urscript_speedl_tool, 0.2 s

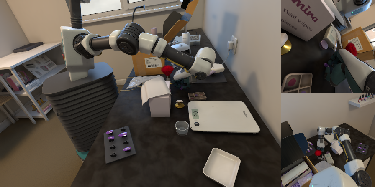R 154 446 677, 13 96 24, -84 -2 54, 1, tips 17 36 106, 18 59 107, 6 43 74, -10 40 66, -21 39 59. Base. Camera 1195, -9 55 83, 99 16 0

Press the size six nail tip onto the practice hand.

speedl(in_tool([0.000, 0.000, 0.000, 0.00, 0.00, 0.00]), a=5)
rq_move(240)
set_thumb([0.000, -0.019, -0.003])
set_index([-0.005, 0.015, 0.000])
set_middle([0.000, 0.000, 0.000])
set_ring([0.000, 0.000, 0.000])
set_little([0.000, 0.000, 0.000])
set_base([0.000, 0.000, 0.00])
